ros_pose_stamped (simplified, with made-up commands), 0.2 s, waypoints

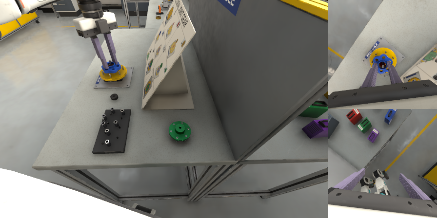R 310 -340 230, 0 0 -100, -64 -77 0, 128. L 585 372 76, -5 -6 -100, 91 -42 -2, 34. Base. Head 15 49. Camera 145 21 387, 63 17 -76, 27 -96 0
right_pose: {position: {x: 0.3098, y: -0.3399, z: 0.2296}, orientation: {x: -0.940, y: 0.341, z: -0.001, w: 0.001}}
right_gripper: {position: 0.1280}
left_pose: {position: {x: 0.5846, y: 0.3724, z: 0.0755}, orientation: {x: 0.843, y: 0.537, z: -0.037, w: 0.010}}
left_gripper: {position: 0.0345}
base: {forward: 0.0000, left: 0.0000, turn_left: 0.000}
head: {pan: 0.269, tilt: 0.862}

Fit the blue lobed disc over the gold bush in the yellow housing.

right_pose: {position: {x: 0.3098, y: -0.3398, z: 0.2293}, orientation: {x: -0.942, y: 0.336, z: 0.002, w: 0.001}}
left_pose: {position: {x: 0.5826, y: 0.3736, z: 0.0755}, orientation: {x: 0.842, y: 0.538, z: -0.032, w: 0.009}}
left_gripper: {position: 0.0005}
base: {forward: -0.0008, left: 0.0002, turn_left: 0.000}
head: {pan: 0.269, tilt: 0.858}
